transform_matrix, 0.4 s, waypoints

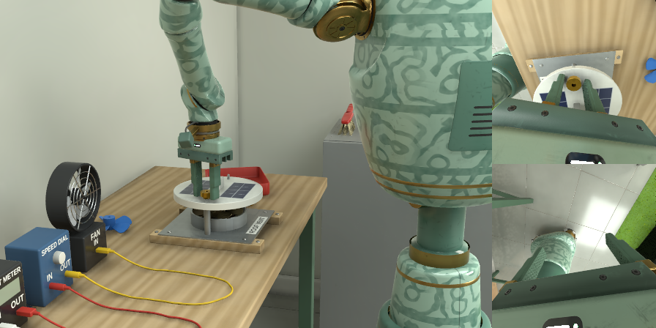R 372 -294 -9, 0 0 -100, 0 -100 0, 110. L 130 484 118, 0 0 -100, 76 65 0, 34. Base. Camera -1179 735 545, 93 -24 -27, -25 -97 -1
right matrix: 1.000 0.000 -0.001 0.372 0.000 -1.000 0.001 -0.294 -0.001 -0.001 -1.000 -0.009; gripper: 0.110
left matrix: -0.648 0.762 0.000 0.130 0.762 0.648 -0.005 0.484 -0.004 -0.003 -1.000 0.118; gripper: 0.034
base: 0.000 0.000 0.000

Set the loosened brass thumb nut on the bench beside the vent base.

right matrix: 1.000 0.000 0.000 0.372 0.000 -1.000 0.001 -0.293 0.000 -0.001 -1.000 -0.009
left matrix: 0.252 0.968 0.002 0.130 0.968 -0.251 -0.007 0.484 -0.006 0.004 -1.000 0.118
